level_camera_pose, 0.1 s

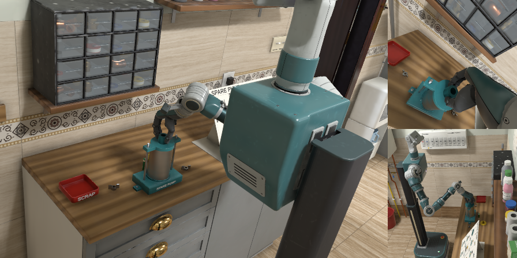R -1 683 1195, 0 100 1, -68 -1 74, 24, tips 16 27 124, 24 65 125, 7 66 125, -9 40 60, -21 40 54. Base. Camera 1721, 7 47 88, 99 -15 0
R500671549500600501432499574024t500500500i500500500m500500500r500500500l500500500 B500500500

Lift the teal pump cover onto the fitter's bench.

R500669549500600501432499574009t501514496i499493498m500492497r500500498l500500499
